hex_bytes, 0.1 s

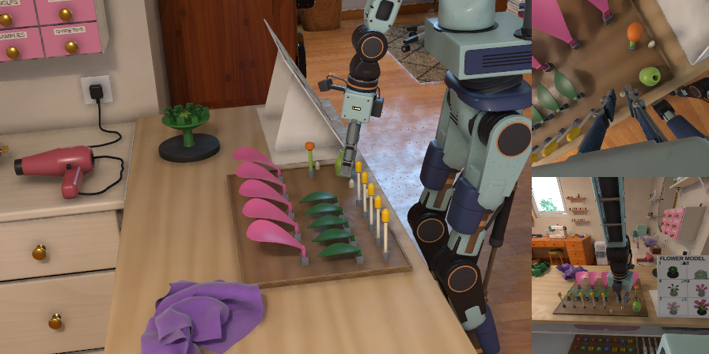R 136 685 1497, -17 98 3, 22 1 97, 23. Base. Camera 1527, -3 42 90, 100 7 0

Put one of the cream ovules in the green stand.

7FE80480B800800800D59800800800
